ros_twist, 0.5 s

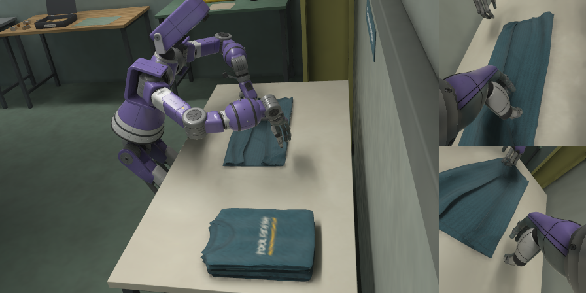R 599 -195 905, 19 -12 -97, 2 99 -11, 40, tips 15 19 124, 21 74 125, 4 75 125, -13 75 122. L 386 159 893, -22 22 -95, -67 68 31, 41, tips 15 -19 124, 21 -75 125, 4 -74 125, -12 -75 122. Base. Camera 815 -1834 1858, -25 83 -50, 97 21 -13

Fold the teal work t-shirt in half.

right_twist: {linear: {x: -0.055, y: 0.004, z: 0.029}, angular: {x: 0.20, y: 0.32, z: 0.01}}
right_gripper: {position: 0.040}
right_thumb: {thumb_x: 0.000, thumb_y: 0.000, thumb_z: 0.000}
right_index: {index_x: 0.000, index_y: 0.000, index_z: 0.000}
right_middle: {middle_x: 0.000, middle_y: 0.000, middle_z: 0.000}
right_ring: {ring_x: 0.000, ring_y: 0.000, ring_z: 0.000}
left_twist: {linear: {x: 0.000, y: 0.000, z: 0.000}, angular: {x: 0.00, y: 0.00, z: 0.00}}
left_gripper: {position: 0.041}
left_thumb: {thumb_x: 0.000, thumb_y: 0.000, thumb_z: 0.000}
left_index: {index_x: 0.000, index_y: 0.000, index_z: 0.000}
left_middle: {middle_x: 0.000, middle_y: 0.000, middle_z: 0.000}
left_ring: {ring_x: 0.000, ring_y: 0.000, ring_z: 0.000}
cmd_vel: {linear: {x: 0.000, y: 0.000}, angular: {z: 0.000}}
